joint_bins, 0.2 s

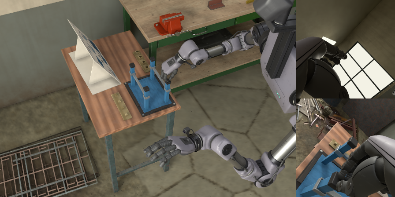R joints -18 43 121 28 -60 7, 417 -411 199, 4 -14 -99, 97 24 1, 3, tips 15 36 125, 21 53 123, 5 54 124, -11 40 65, -27 37 59. L joints 20 9 124 158 47 -166, 628 256 531, 83 35 -43, -44 -4 -90, 96, tips 15 12 123, 26 -105 124, 5 -106 125, -16 -106 122, -40 -102 103. Torso joints 598. Base. Camera 771 846 1569, -12 -63 -76, -98 18 1

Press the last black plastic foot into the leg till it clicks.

128 124 127 125 127 127 11 128 128 128 128 128 128 128 128 128 128 128 128 128 128 128 128 129 129 128 129 128 255 128 128 128 128 128 128 128 128 128 128 128 128 128 128 128 128 128 128 128
